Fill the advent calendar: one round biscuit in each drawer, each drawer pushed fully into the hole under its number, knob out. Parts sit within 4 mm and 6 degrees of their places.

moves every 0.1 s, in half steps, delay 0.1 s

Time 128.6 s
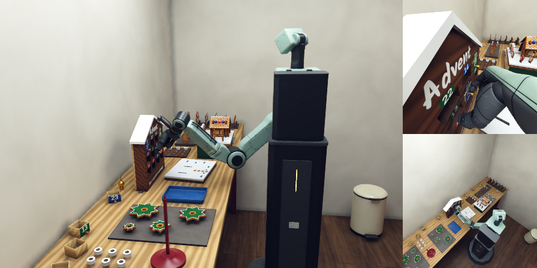C516 R439647696442581499509508599043t519513649i520598650m508552589r487548579e540654676

hold
hold
R504500499
R513500497
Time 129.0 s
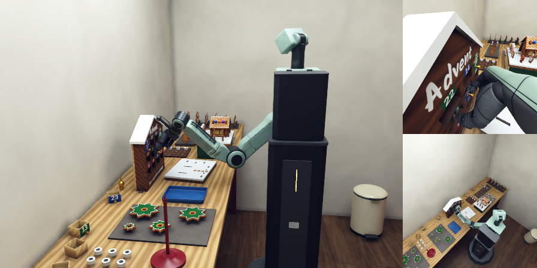C516 R439647696442581499510508599043t519513649i519598650m508552589r487548579e539654676

R526500494
R534498494
R530500495
R519500497
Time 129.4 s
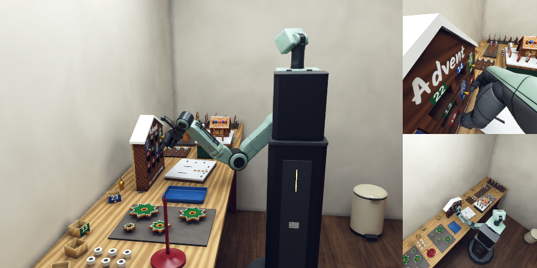C516 R445647695442581498509508599043t519513649i520598650m508552589r487548579e542657675

hold
R502500500
hold
hold
R500500500
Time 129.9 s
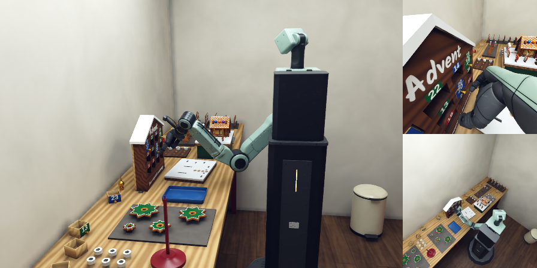C516 R446647695442581499509508599043t519513649i520598650m508552589r487548579e543658675

Rt500498501i500504501
Rt500490501i499513501
Rt500481500i500519500
Rt500478498i500518498
Rt501483498i501514498
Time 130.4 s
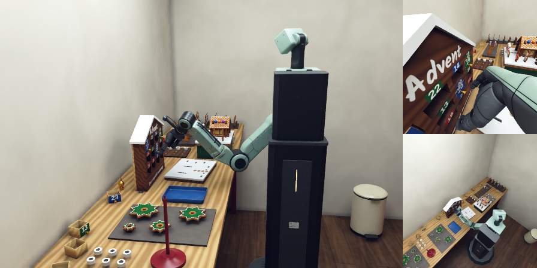C516 R446647695442581499509508599065t519499650i519615651m508552589r487548579e543658675

Rt500491498
hold
Ri500501500
hold
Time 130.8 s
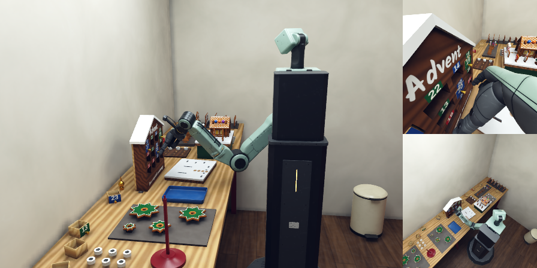C516 R446647695442581498509508599082t519487647i520625648m508552589r487548579e543658675

hold
hold
R504490493500498502500t501507501i500498500
R506478483501496504500t500510501i499495501
